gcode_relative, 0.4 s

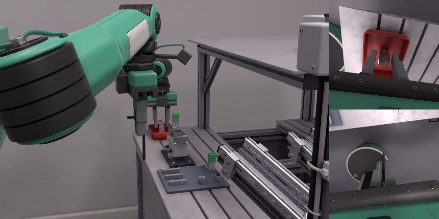R 431 -273 232, 0 -1 -100, 3 -100 1, 5. L 628 374 42, 0 0 -100, 100 -5 0, 32. Base. Camera 289 -1053 473, 23 94 -25, 97 -24 -1

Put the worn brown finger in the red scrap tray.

T1 G91 G1 X0.0 Y0.0 Z0.0 A0.0 B0.0 C0.0 S0.0
T2 G91 G1 X-0.1 Y-0.9 Z18.5 A0.0 B0.0 C0.0 S31.7
